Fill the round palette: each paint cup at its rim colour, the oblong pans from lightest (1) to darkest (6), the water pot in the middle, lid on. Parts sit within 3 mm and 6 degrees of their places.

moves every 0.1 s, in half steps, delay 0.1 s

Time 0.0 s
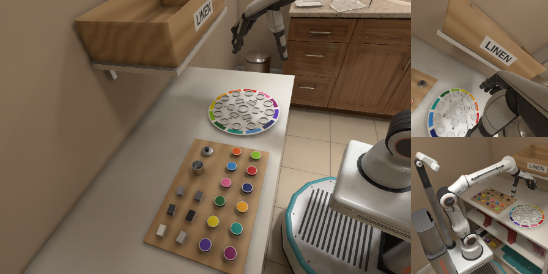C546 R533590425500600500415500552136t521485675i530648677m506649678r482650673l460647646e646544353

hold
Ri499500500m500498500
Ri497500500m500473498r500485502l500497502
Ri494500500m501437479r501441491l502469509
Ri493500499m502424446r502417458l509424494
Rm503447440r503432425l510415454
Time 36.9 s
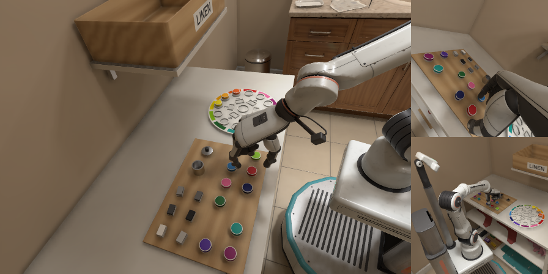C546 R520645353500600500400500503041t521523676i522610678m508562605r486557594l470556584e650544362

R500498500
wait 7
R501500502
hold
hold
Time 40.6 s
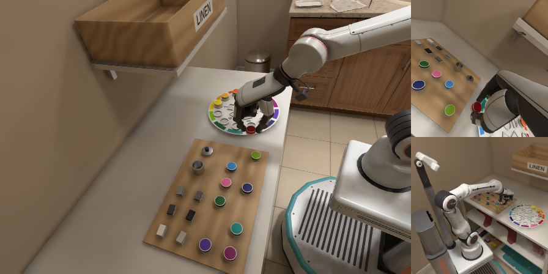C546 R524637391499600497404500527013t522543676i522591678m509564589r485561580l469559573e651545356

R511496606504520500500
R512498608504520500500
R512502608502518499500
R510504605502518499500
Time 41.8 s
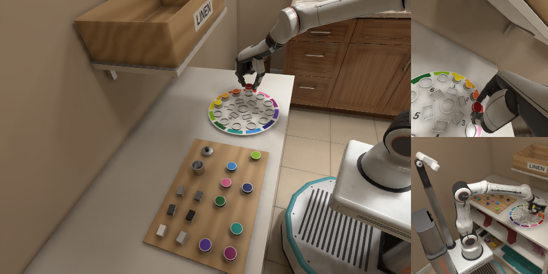C546 R530640454499600498422501563013t522543676i522591678m509564589r485561580l469559573e628543368

R503524532
R503526519503504501500
R504516507
R501504502
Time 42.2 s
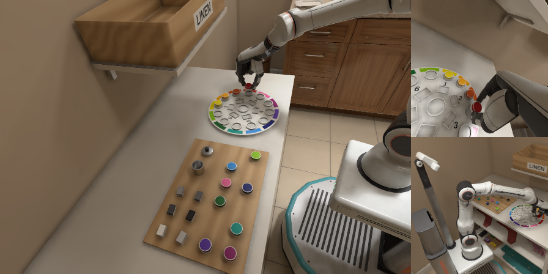C546 R531645459499600499424500566013t522543676i522591678m509564589r485561580l469559573e625544371

hold
hold
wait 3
R503498496
hold
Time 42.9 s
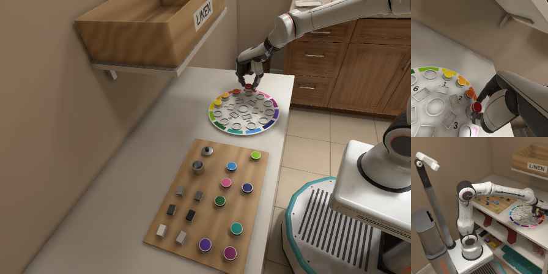C546 R530645459499600499424500566013t522543676i522591678m509564589r485561580l469559573e626544371

R502498499
hold
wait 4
R502508499
R504516498
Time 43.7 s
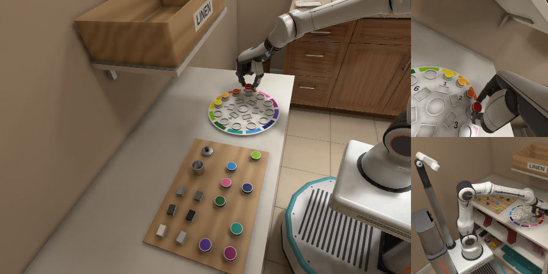C546 R531645459499600499424500566013t522543676i522591678m509564589r485561580l469559573e625544371

R504520498
R502516499
R502514499t500509498
R502512499
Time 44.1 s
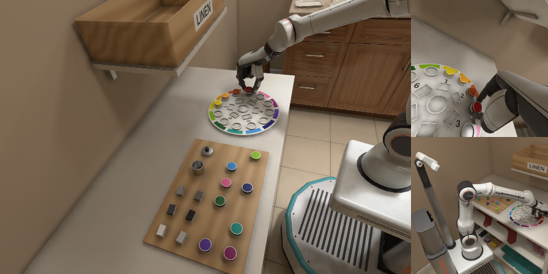C546 R531649459499600499425500566013t521543676i522591678m509564589r485561580l469559573e625544372

R502506499
hold
hold
R500500500t500507499i501494499
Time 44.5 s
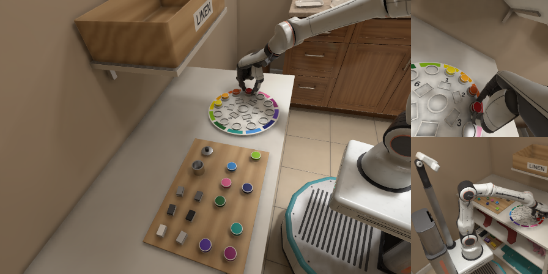C546 R531650459499600499424500566013t521543676i522591678m509564589r485561580l469559573e624544372

Rt500502500i500498500
Rt500499500i500501500
R502498499i500501500
R502492499t500498500i500502500
R502482499t500498500i500502500
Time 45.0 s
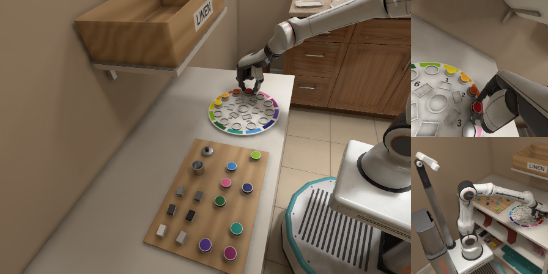C546 R531650459499600499424500566016t521541676i522593678m509564589r485561580l469559573e624544372

R502470499t500494500i500506500m500499503r500499502l500499502
R501462497t501488500i500511500m500499508r500500505l500500504
R498466487500498500500t500485500i499514500m500497510r500498505l501497507
R493474472500496500500t500489500m499499510r500497509l501499504
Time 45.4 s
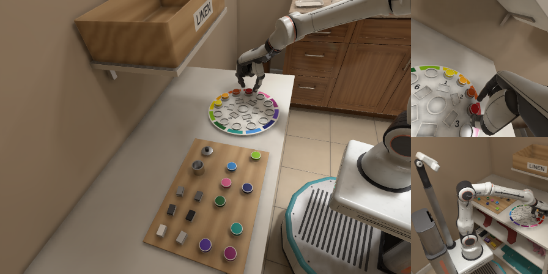C546 R531644458499600500424499565029t521531676i522602678m509562595r485560583l468559576e627543370

R489480452500494500500m499500508l501497505
R483482432499490498500i500502500r500499507l501498504
R477484415499488498500m500501503r500500503l501498504
R473486402498488501500r500500502l501500503
